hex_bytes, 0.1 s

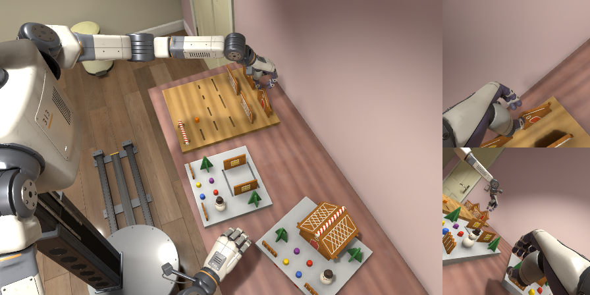R -33 959 360, 38 74 56, 43 -67 61, 30, tips 15 24 124, 21 69 126, 4 69 125, -12 70 122, -27 72 109. L 98 927 953, 0 100 0, -96 0 -27, 22, tips 15 -28 124, 23 -66 126, 6 -65 125, -10 -40 66, -21 -39 59. Base. Camera 1070, -6 81 59, 100 7 0

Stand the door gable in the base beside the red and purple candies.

800800800800800800AF88008008008008008008008008008008008008008008007FC7FF882800800800C4D800800800800800800800800800800800800800800800800800800
